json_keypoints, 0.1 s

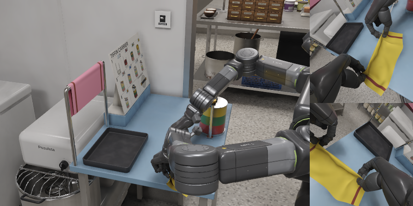R 477 12 878, -18 -4 -98, 91 36 -19, 0, tips 16 42 123, 23 55 125, 7 56 124, -10 43 56, -22 42 51. L 437 179 877, -20 -9 -98, -92 37 15, 0, tips 16 -44 122, 23 -57 125, 6 -54 124, -10 -43 56, -22 -42 51. Base. Camera 15 1025 1642, 45 -77 -45, -87 -50 0
{"right": {"points": [499.4, 16.6, 995.7, 468.2, 8.1, 879.7, 486.5, 15.2, 876.0], "thumb": [16.3, 41.7, 123.0], "index": [23.4, 55.4, 125.1], "middle": [6.8, 55.8, 124.2], "ring": [-10.4, 43.0, 55.6], "little": [-22.1, 42.0, 51.0]}, "left": {"points": [460.9, 189.3, 994.2, 428.2, 182.3, 878.6, 446.5, 174.8, 875.6], "thumb": [16.1, -44.4, 122.0], "index": [23.0, -56.6, 125.0], "middle": [5.6, -54.0, 123.6], "ring": [-9.8, -42.7, 56.2], "little": [-22.2, -42.3, 51.3]}, "base": [0.0, 0.0, 0.000]}

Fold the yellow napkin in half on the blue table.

{"right": {"points": [503.7, 17.7, 993.4, 470.9, 8.7, 877.9, 489.1, 15.9, 873.8], "thumb": [17.1, 54.0, 118.2], "index": [21.8, 48.0, 122.3], "middle": [6.0, 50.3, 121.7], "ring": [-10.2, 42.9, 55.6], "little": [-21.7, 42.0, 51.0]}, "left": {"points": [464.7, 190.4, 992.0, 431.5, 183.4, 876.4, 449.8, 175.9, 873.4], "thumb": [16.5, -53.7, 118.3], "index": [21.8, -50.3, 122.5], "middle": [5.5, -50.8, 121.7], "ring": [-9.9, -42.9, 56.0], "little": [-21.8, -42.1, 51.5]}}
